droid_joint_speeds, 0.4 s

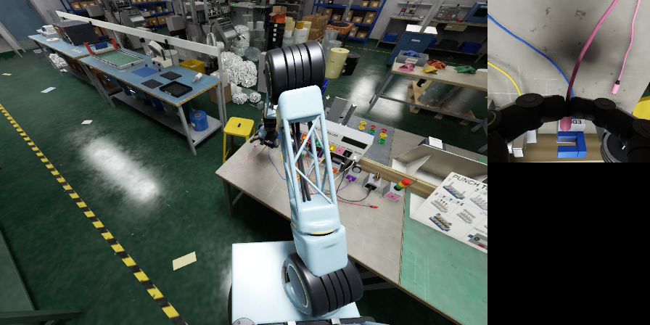R joints -13 40 -15 101 11 27 -61, 802 6 158, 23 -7 -97, 57 82 8, 0, tips 0 -14 157, 30 107 170, 0 9 160, -30 107 170. Torso joints 544. Base. Camera 18 200 901, 65 -3 -76, -5 -100 0

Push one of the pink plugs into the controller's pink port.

[0.35, -0.22, 0.13, 0.42, -0.02, -0.26, -0.30, 1.00, 0.000, 0.000, 0.000, 0.000, -0.008, 0.003, 0.000, 0.000, 0.000, 0.000, -0.006, 0.004, 0.000, 0.000, 0.000, 0.000]
